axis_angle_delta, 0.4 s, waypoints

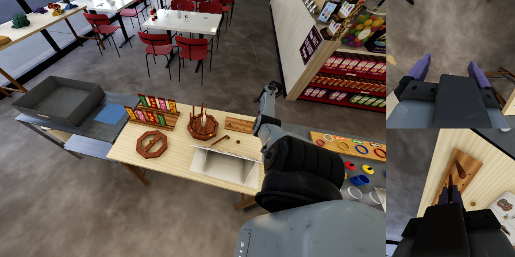R 37 -866 146, 0 0 -100, -71 70 0, 12. L 276 169 169, 18 0 -98, 0 -100 0, 94. Base. Head -66 55. Camera 190 -66 901, 24 -52 -82, -91 -41 0

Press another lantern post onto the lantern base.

right position: 14.4 2.5 3.3; rotation: 0.99 0.09 -0.09 0.1; gripper: 0.0
left position: 0.0 0.0 0.0
base: 0.0 0.0 0.0
